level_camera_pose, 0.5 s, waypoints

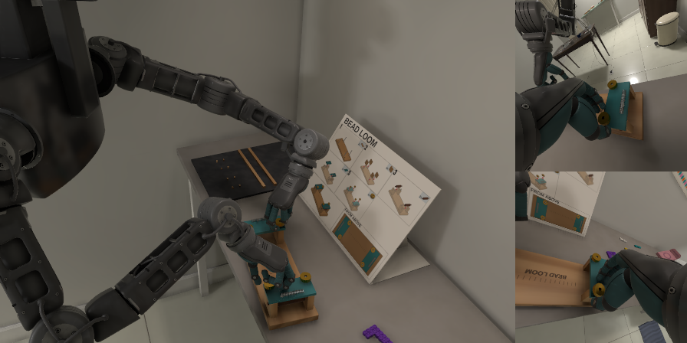R 31 767 687, 0 100 0, 99 0 -16, 36, tips 15 22 125, 24 72 126, 6 72 125, -10 40 65. L 64 767 900, 0 100 2, 63 -1 77, 35, tips 15 -22 124, 23 -72 125, 7 -72 125, -10 -40 66. Base. Camera 866, 0 56 83, 100 0 0
R508692422500600500599500484036t500500500i500500500m500500500r500500500 L516692475500600502563499577035t500500500i500500500m500500500r500500500 B500500500

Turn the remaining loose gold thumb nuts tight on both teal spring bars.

R508692422499600500568500573036 L516692475499600501472499596036t500501500
